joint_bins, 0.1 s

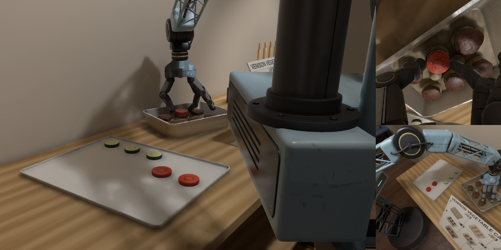R joints -27 73 -17 48 15 61 104, 914 302 66, 1 -4 -100, 0 -100 4, 45, tips 0 -36 176, 30 113 166, 0 33 178, -30 113 166. Torso joints 643. Camera -340 305 398, 95 -2 -31, -2 -100 2

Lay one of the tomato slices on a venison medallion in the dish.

127 126 128 131 128 127 128 82 128 127 128 128 128 128 128 129 128 128 128 128 128
